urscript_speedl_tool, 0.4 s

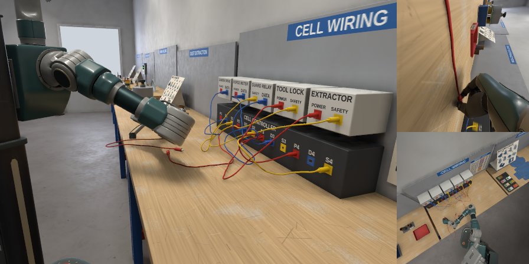R -101 327 1151, 78 61 15, -17 -2 99, 0, tips 15 37 124, 16 58 126, 6 44 72, -10 40 63, -21 39 57. Base. Camera 339, 0 25 97, 100 -1 0

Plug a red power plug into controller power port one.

speedl(in_tool([-0.020, 0.009, -0.007, 0.00, 0.00, 0.00]), a=5)
rq_move(255)
set_thumb([0.000, 0.000, 0.000])
set_index([0.000, 0.000, 0.000])
set_middle([0.000, 0.001, -0.011])
set_ring([0.000, 0.000, -0.011])
set_little([0.001, 0.003, -0.006])
set_base([0.000, 0.000, 0.000])
